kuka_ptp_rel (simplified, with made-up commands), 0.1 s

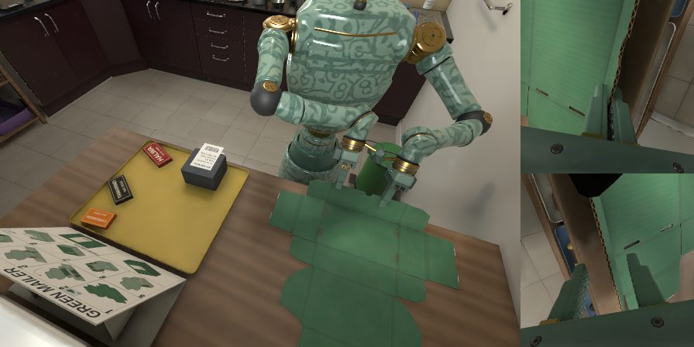R joints 93 8 -103 106 90 -112 65, 472 -5 69, 48 -14 -87, 83 -24 49, 43. L joints 57 40 -62 114 69 -88 -18, 526 131 50, 45 -24 -86, -83 23 -50, 3. Torso joints 279. Base. Camera 980 -232 702, -64 -4 -77, -8 100 2

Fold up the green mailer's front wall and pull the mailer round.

R: PTP_REL {A1 1.65, A2 1.46, A3 1.59, A4 1.79, A5 3.60, A6 0.30, A7 2.02}
R: GRIP(60.3)
L: PTP_REL {A1 0.38, A2 -0.13, A3 -0.03, A4 -0.28, A5 0.96, A6 -0.49, A7 0.04}
L: GRIP(4.7)
